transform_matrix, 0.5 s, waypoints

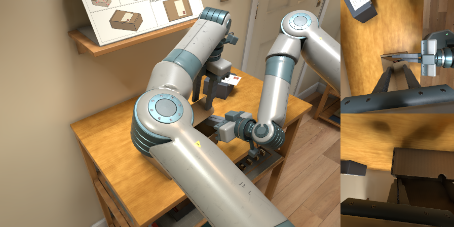R 620 -125 93, 93 -12 -34, 15 99 5, 2. L 607 -98 185, 10 -1 -100, -99 7 -10, 44. Base. Camera 224 455 668, 54 -57 -62, -74 -67 -3
right matrix: -0.325 0.148 0.934 0.620 0.096 0.988 -0.123 -0.125 -0.941 0.050 -0.335 0.093; gripper: 0.002
left matrix: -0.071 -0.993 0.098 0.607 -0.997 0.070 -0.010 -0.098 0.003 -0.098 -0.995 0.185; gripper: 0.044
base: 0.000 0.000 0.000

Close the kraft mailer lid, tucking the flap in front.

right matrix: -0.316 0.149 0.937 0.619 0.094 0.988 -0.125 -0.125 -0.944 0.049 -0.326 0.093; gripper: 0.000
left matrix: -0.067 -0.993 0.102 0.606 -0.998 0.067 -0.009 -0.097 0.002 -0.102 -0.995 0.188; gripper: 0.043
